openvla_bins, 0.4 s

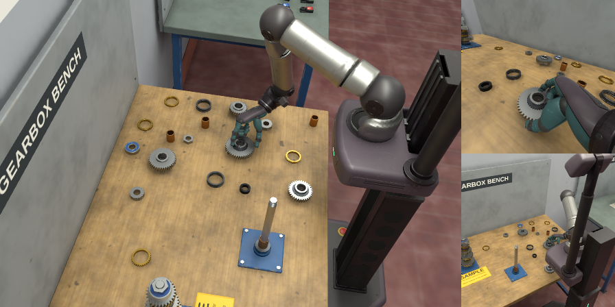R 51 -37 1618, -13 96 26, -97 -6 -25, 48, tips 15 5 125, 15 92 126, 6 44 74, -10 40 66, -22 39 60. Base. Camera 1236, 6 -65 -76

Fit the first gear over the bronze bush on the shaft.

128 128 128 128 128 128 76 130 155 124 130 102 126 128 128 125 128 127 125 129 128 125 128 128 128
